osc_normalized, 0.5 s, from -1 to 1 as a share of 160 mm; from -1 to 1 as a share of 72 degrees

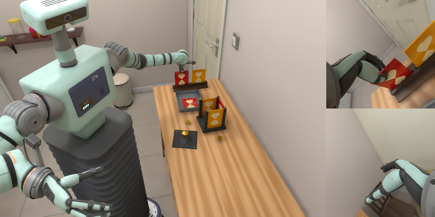R 446 -340 582, 61 74 -27, 77 -63 1, 81, tips 13 -10 103, 18 89 104, 3 90 105. L 59 810 144, -4 5 -100, 57 -82 -7, 17, tips 13 -26 103, 20 -55 105, 5 -56 105. Base. Camera 709 -501 1008, -41 65 -63, 87 49 -6

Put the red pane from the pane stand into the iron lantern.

[0.000, 0.000, 0.000, 0.000, 0.000, 0.000, -1.00, 0.000, 0.000, 0.000, 0.000, 0.000, 0.000, 0.000, 0.000, 0.000, 0.000, 0.002, -0.111, 0.000, 0.000, 0.000, 0.44, 0.000, 0.000, 0.000, 0.000, 0.000, 0.000, 0.000, 0.000, 0.000, 0.000, 0.000, 0.000]
